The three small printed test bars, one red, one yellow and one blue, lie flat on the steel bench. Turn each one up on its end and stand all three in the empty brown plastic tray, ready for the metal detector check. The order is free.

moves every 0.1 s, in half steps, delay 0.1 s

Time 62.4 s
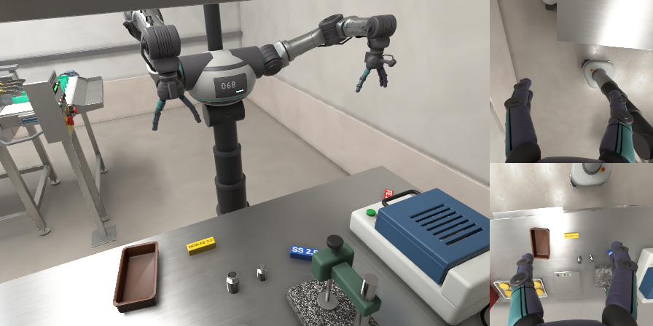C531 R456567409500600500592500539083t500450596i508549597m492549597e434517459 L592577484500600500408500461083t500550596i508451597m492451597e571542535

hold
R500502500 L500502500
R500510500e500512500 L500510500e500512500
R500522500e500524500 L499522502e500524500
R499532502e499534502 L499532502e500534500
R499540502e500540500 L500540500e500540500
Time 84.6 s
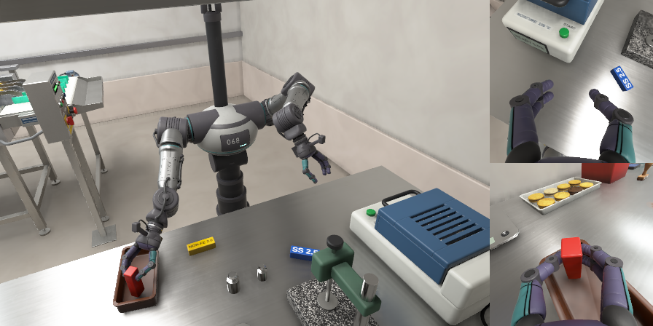C531 R433631355472542414405499531015t500487596i508514597m492514597e443590443 L542612416546577455430500429040t500526596i508475597m492475597e536578489

R500504500
hold
R499500502
hold
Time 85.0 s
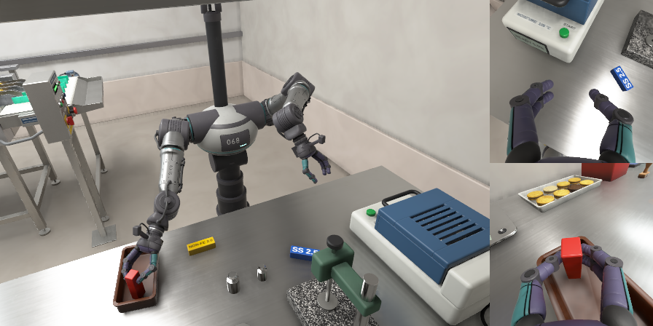C531 R433632355472542414405499531015t500487596i508514597m492514597e444591443 L542612416546577455430500429040t500526596i508475597m492475597e536578489

hold
R500498500t500510496i500491497m500491497
R500496500t500504499i500497499m500497499
Rt500499500i500501500m500501500
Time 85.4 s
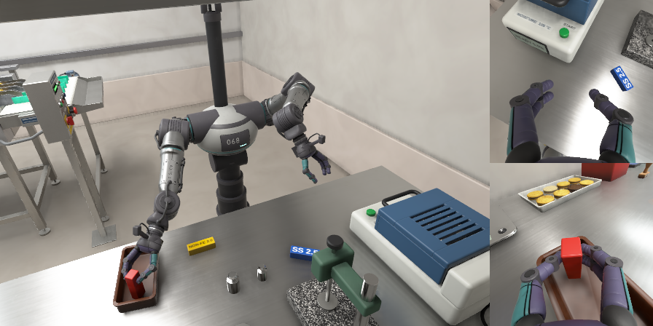C531 R433632355472542414405499531015t500487596i508514597m492514597e444590443 L542612416546577455430500429040t500526596i508475597m492475597e536578489

hold
Ri500501500m500501500
Rt500499500i500501500m500501500
Rt500497500i500503500m500503500
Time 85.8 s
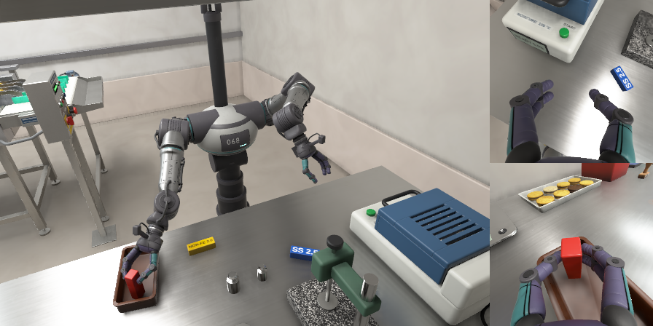C531 R433632355472542414405499531019t500485596i508516597m492516597e443590443 L542612416546577455430500429040t500526596i508475597m492475597e536578489

Rt500493500i500506500m500506500
Rt500490500i500509500m500509500
R503494505t500489500i500511500m500511500
R505482512i500507500m500507500
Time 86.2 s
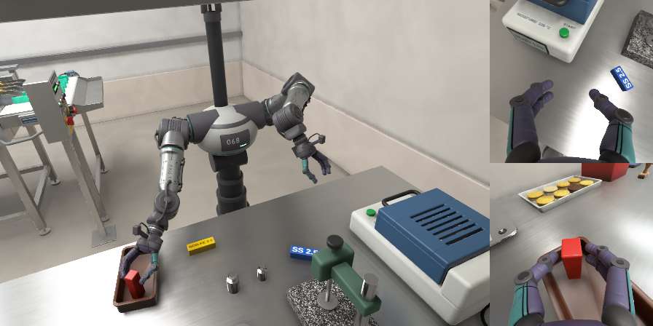C531 R433632356472542414405499531034t500477596i508523597m492523597e443590443 L542612416546577455430500429040t500526596i508475597m492475597e536578489

R516468528
R535454549501502498500
R556450567506512496500
R577458580511524491500e523444552
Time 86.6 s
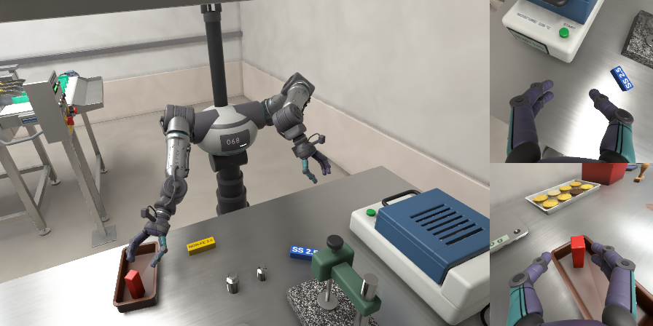C531 R439624363471543414405500532044t500472596i508528597m492528597e447582448 L542612416546577455430500429040t500526596i508475597m492475597e536578489

R592474585518536485500
R599492584525544481500
R597514578528548480500
R589536569528550480500
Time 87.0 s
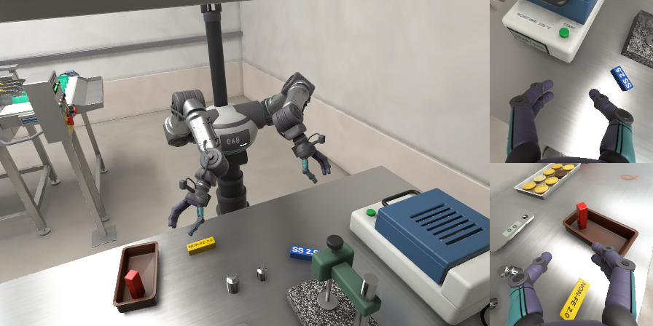C531 R459620382455559432418504558045t500472596i508528597m492528597e453575457 L542612416546577455430500429040t500526596i508475597m492475597e536578489

R568548551525546481500e532558473
R536552531522540484500e517562468
R513542513516528488500
R503526503508516494500
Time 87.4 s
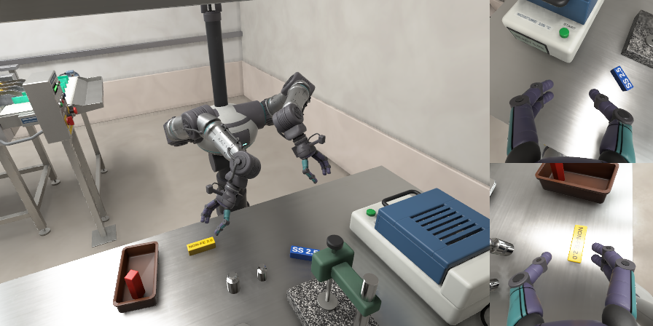C531 R471631391447575460441501581045t500472596i508528597m492528597e461586452 L542612416546577455430500429040t500526596i508475597m492475597e536578489

R498510499
R498502499500502500500
R498500499
hold
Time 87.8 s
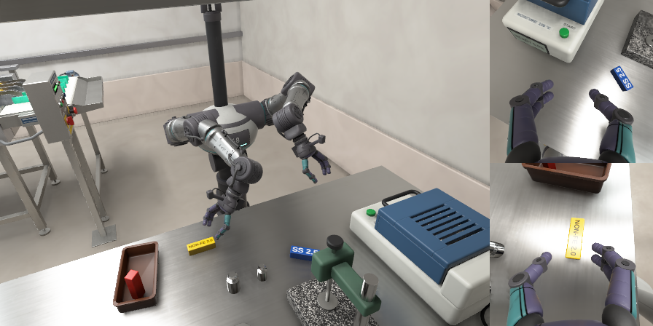C531 R471633391446577465445500584045t500472596i508528597m492528597e462591451 L542612416546577455430500429040t500526596i508475597m492475597e536578489

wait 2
R494514498
R486528498t500501500i500498500m500498500
R482536496t500505500i500495500m500495500
R483536494
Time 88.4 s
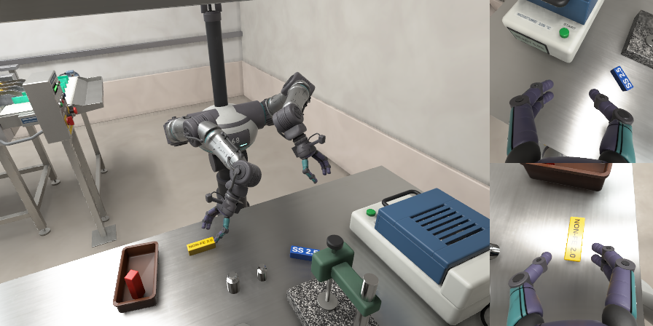C531 R470636391446576465445500584044t500472596i508527597m492527597e461591450 L542612416546577455430500429040t500526596i508475597m492475597e536578489

R487528496t500505500i500495500m500495500
R490518497t500505500i500495500m500495500
Rt500506500i500495500m500495500
Rt500506500i500495500m500494500
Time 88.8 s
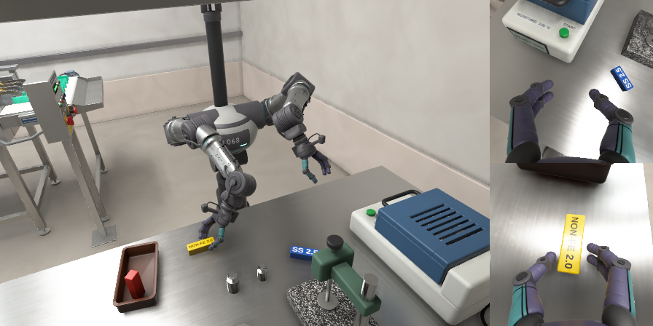C531 R467643390446576465445500584033t500478596i508522597m492522597e460592449 L542612416546577455430500429040t500526596i508475597m492475597e536578489

Rt500506500i500494500m500494500
Rt500506500i500494500m500494500
Rt500501500i500499500m500494500
Rt500504499i500497499m500497499
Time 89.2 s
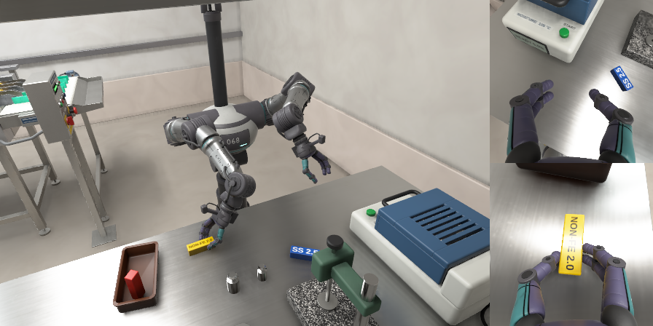C531 R467643390446576465445500584022t500483597i508517597m492516597e460592449 L542612416546577455430500429040t500526596i508475597m492475597e536578489

R500500500t500510497i500493498m500494498
Rt500516493i500489496m500491496
Rt500516493i500488496m500489496
hold
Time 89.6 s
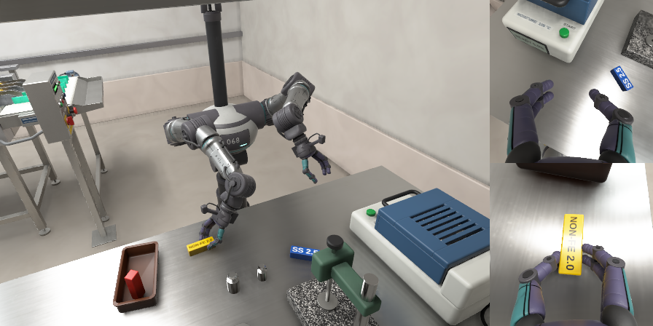C531 R467643390446576465445500584020t500484596i508516597m492515597e460592449 L542612416546577455430500429040t500526596i508475597m492475597e536578489

R500498500t500514494m500488496
R500490500
R497480501499502496500
R490462499497510484500
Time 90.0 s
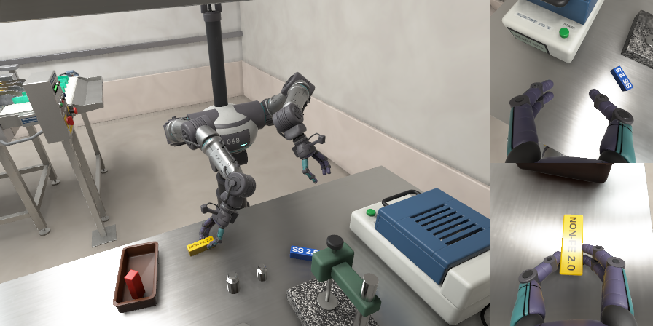C531 R467642390446576465445500584019t500485596i508517597m492515597e460592449 L542612416546577455430500429040t500526596i508475597m492475597e536578489

R478446495492520472500
R461440490488530454500
R446440485484540440500
R437446482482544433500
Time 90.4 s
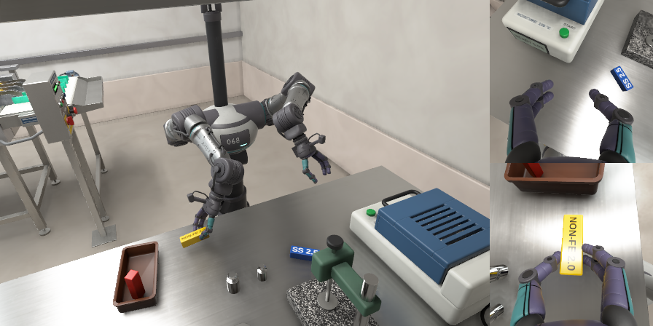C531 R462632389459585467459515590019t500485596i508517597m492515597e452583449 L542612416546577455430500429040t500526596i508475597m492475597e536578489

R431454478480546433500
R426464476480546433500
R423472473482546431500
R421480470482544431500
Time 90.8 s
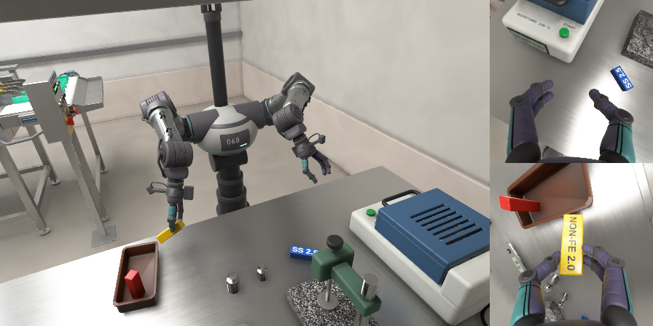C531 R446621383497592460513540591019t500485596i508517597m492515597e425574452 L542612416546577455430500429040t500526596i508475597m492475597e536578489

R424488467480544433500
R432498463482544433500
R443508461483544436500
R464516463484538444500
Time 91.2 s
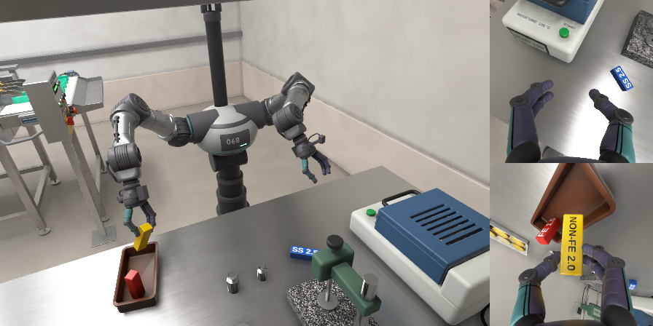C531 R431620375526579444561532573019t500485596i508517597m492515597e407580453 L542612416546577455430500429040t500526596i508475597m492475597e536578489

R482518471487530456500
R495514484492518472500
R501508492496508486500
hold
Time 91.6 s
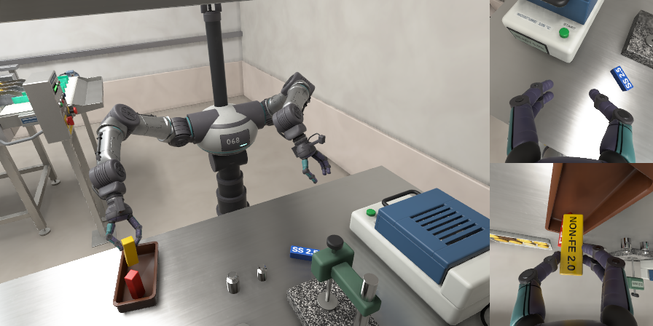C531 R427623370535565433580517558019t500485596i508517597m492515597e403584453 L542612416546577455430500429040t500526596i508475597m492475597e536578489

hold
hold
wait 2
R503512497501500498500
R507526492502500494500
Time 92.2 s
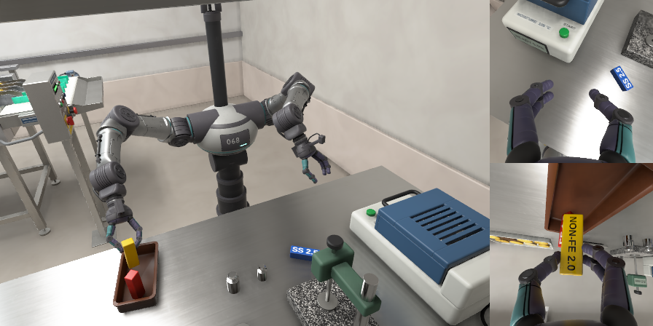C531 R427623369535564432581516557019t500485596i508517597m492515597e403585452 L542612416546577455430500429040t500526596i508475597m492475597e536578489

R506536489502500494500
R505540491501500496500
R503532497
R500520500
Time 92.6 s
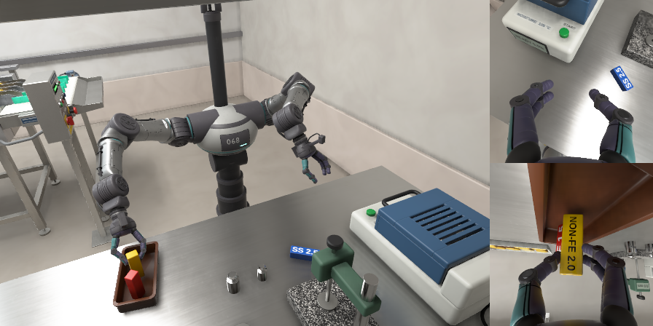C531 R429631367538563433581512557019t500485596i508517597m492515597e403589449 L542612416546577455430500429040t500526596i508475597m492475597e536578489

R499510502
R502504501
hold
R500502500
hold
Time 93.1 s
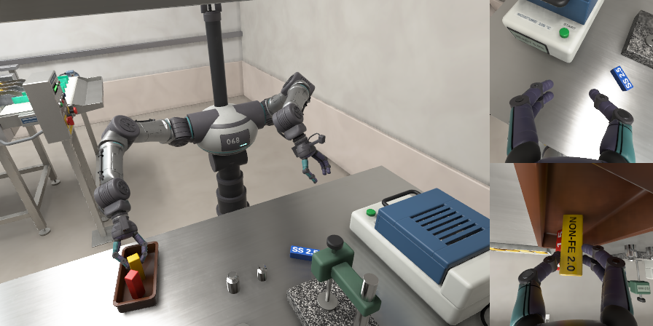C531 R429633367538563432581512557019t500485596i508516597m492515597e403591449 L542612416546577455430500429040t500526596i508475597m492475597e536578489

hold
Rt500511496i500491497m500491497
Rt500504499i500497499m500497499
Rt500499500i500501500m500501500
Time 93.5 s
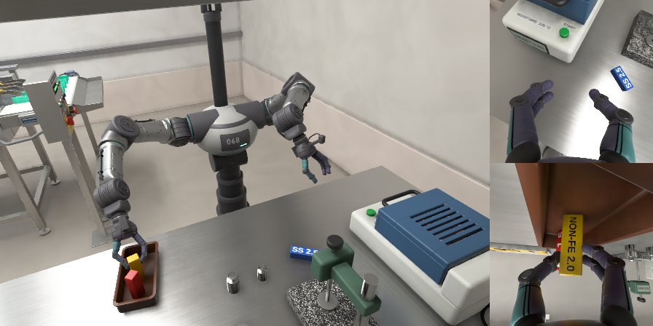C531 R429633367538563432581512557020t500484596i508516597m492515597e403591449 L542612416546577455430500429040t500526596i508475597m492475597e536578489

hold
Ri500501500m500501500
Rt500499500i500501500m500501500
Rt500497500i500503500m500503500
Rt500493500i500506500m500507500
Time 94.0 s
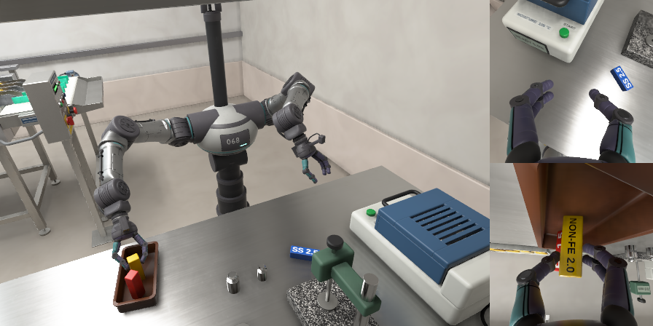C531 R429634367538563433581512557025t500482596i508519597m492517597e403591449 L542612416546577455430500429040t500526596i508475597m492475597e536578489

Rt500491500i500509500m500509500
R499492502i500506500
R498482506
R502464513503502499500
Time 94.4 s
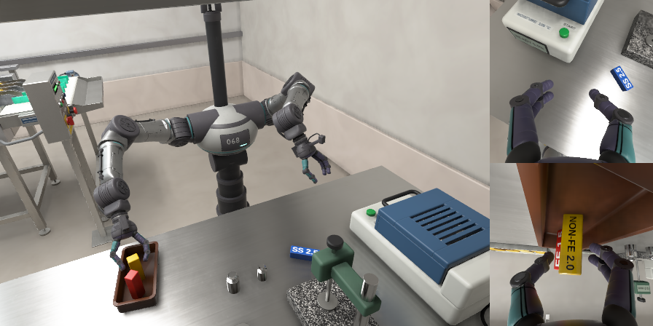C531 R429632367538563432581512557040t500474596i508526597m492525597e403591449 L542612416546577455430500429040t500526596i508475597m492475597e536578489

R510444522503504497500
R529432526510512489500t500497500i500503500m500504500
R555432530523526474500t500496500i500505500m500505500
R577442529534540460500t500496500
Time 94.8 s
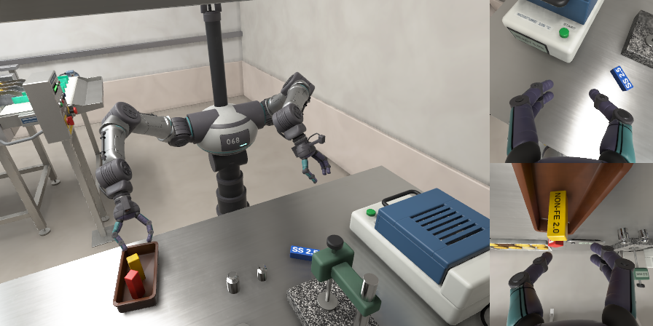C531 R433620372537565434586503551044t500472596i508527597m492528597e404582453 L542612416546577455430500429040t500526596i508475597m492475597e536578489

R591458525543550451500
R598472523548556444500
R603482521550558443500
R604492517550558443500
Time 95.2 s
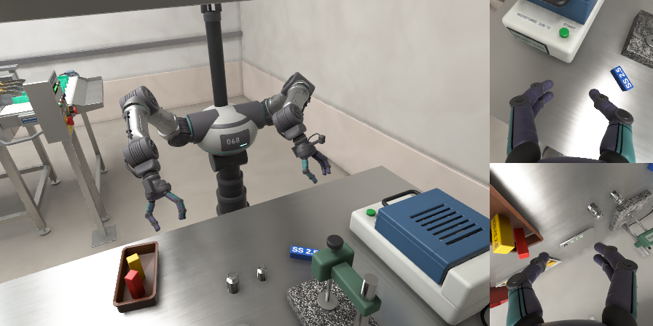C531 R453612378539571442590458509050t500469596i508531597m492530597e419572455 L542612416546577455430500429040t500526596i508475597m492475597e536578489

R604500515550556443500
R604506515550556443500
R603512512550558443500
R601518512548558442500
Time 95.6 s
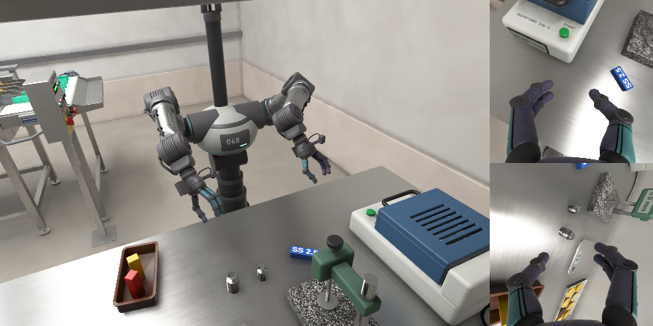C531 R477613381547573451557432454051t500469596i508531597m492531597e436572454 L542612416546577455430500429040t500526596i508475597m492475597e536578489

R602524510548558442500
R601530507550558443500
R597538506550558443500
R587546503549558445500
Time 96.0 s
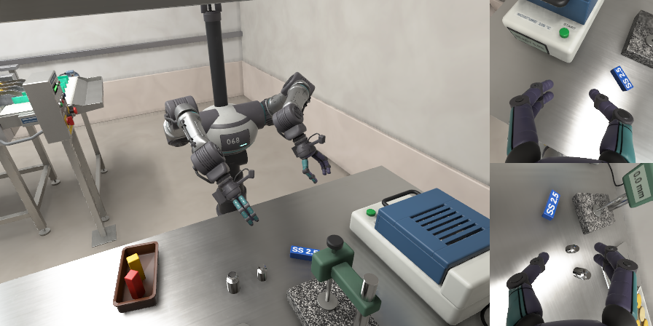C531 R499619383557568454499444417051t500469596i508531597m492531597e449578452 L542612416546577455430500429040t500526596i508475597m492475597e536578489

R577554502548556444500
R559554498544552449500
R537548497537542457500
R520534496526530471500
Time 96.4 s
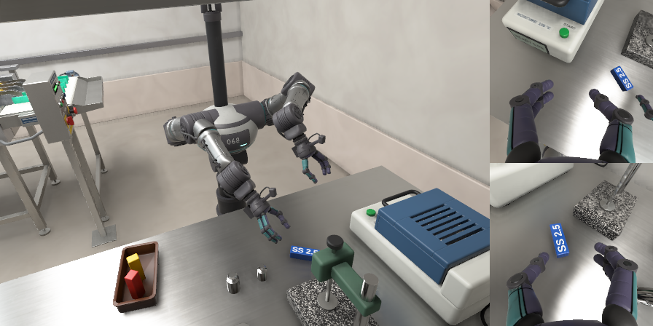C531 R515631382564559451446490416051t500469596i508531597m492531597e460591449 L542612416546577455430500429040t500526596i508475597m492475597e536578489

R509520499514518483500
R503508499507508492500
R500502500
hold
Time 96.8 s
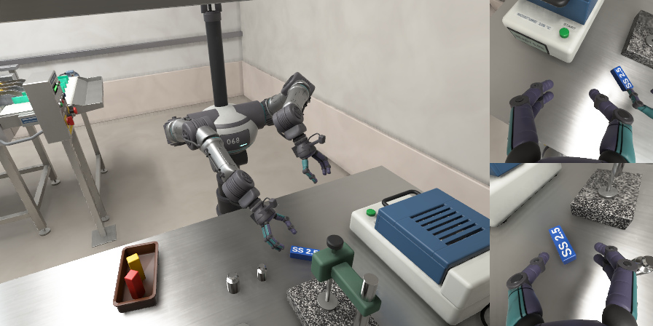C531 R516634382565558450439501421051t500469596i508531597m492531597e460593448 L542612416546577455430500429040t500526596i508475597m492475597e536578489

hold
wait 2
R507512498t500504500i500497500m500497500
R516526497t500505500i500495500m500495500
R520536496
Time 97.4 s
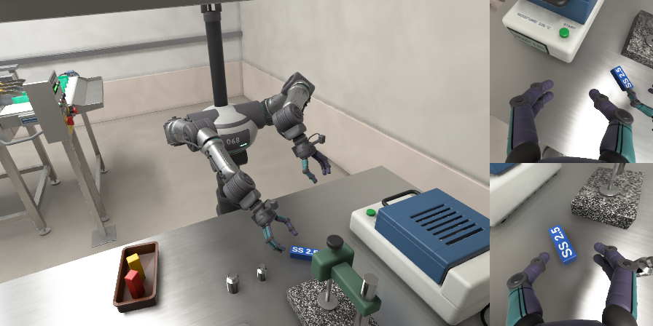C531 R517636382565558450439500421048t500470596i508530597m492529597e461594448 L542612416546577455430500429040t500526596i508475597m492475597e536578489

R520536496t500503500i500495500m500495500
R516526497t500505500i500495500m500495500
R511516499i500495500m500495500
Rt500505500i500495500m500495500
